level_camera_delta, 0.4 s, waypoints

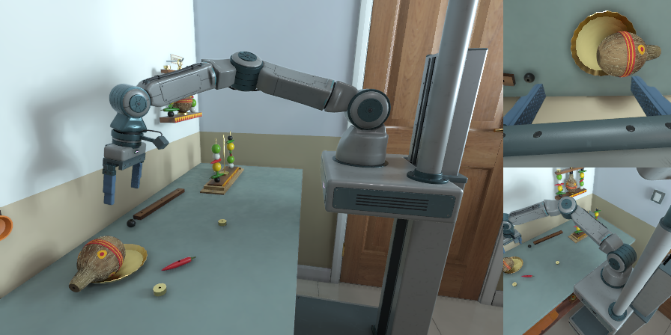R -321 245 619, -19 98 -3, -7 -4 -100, 110. Base. Camera 434, 0 28 96, 100 -1 0

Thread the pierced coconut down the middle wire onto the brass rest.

R496522470492557508500 B500500500
